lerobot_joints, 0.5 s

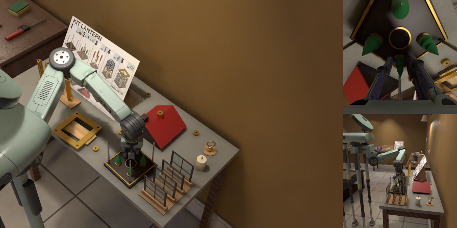R joints -24 106 93 128 88 89 43, 565 -207 46, 20 15 -97, -56 83 2, 35. Torso joints 618. Base. Camera -303 -812 1504, 59 30 -75, 54 -84 8
{"j1.pos": -23.8, "j2.pos": 106.2, "j3.pos": 93.4, "j4.pos": 127.7, "j5.pos": 88.2, "j6.pos": 88.8, "j7.pos": 42.7, "grip.pos": 29, "t1.pos": 618.0, "forward.pos": 0.0, "left.pos": 0.0, "turn_left.pos": 0.0}

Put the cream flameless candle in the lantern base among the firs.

{"j1.pos": -26.5, "j2.pos": 113.6, "j3.pos": 79.1, "j4.pos": 122.9, "j5.pos": 74.5, "j6.pos": 96.3, "j7.pos": 48.4, "grip.pos": 29, "t1.pos": 618.0, "forward.pos": 0.0, "left.pos": 0.0, "turn_left.pos": 0.0}
